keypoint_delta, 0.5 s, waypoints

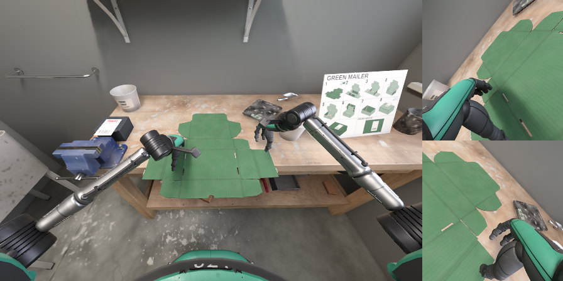R 220 444 416, 0 99 -11, -26 11 96, 67, tips 15 9 124, 21 76 125, 4 105 125, -12 77 122, -27 78 109. L -137 458 360, -12 99 7, -14 6 -99, 96, tips 15 12 123, 21 -106 124, 4 -106 125, -13 -107 122, -28 -104 102. Base. Head 0 43. Camera 503, 0 72 70, 100 0 0

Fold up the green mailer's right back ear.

R498486541515499514488498473t500510500i500498500m500491500r500499500l500500500 L545505471515513536543480526t500500500i500500500m500500500 B500500500
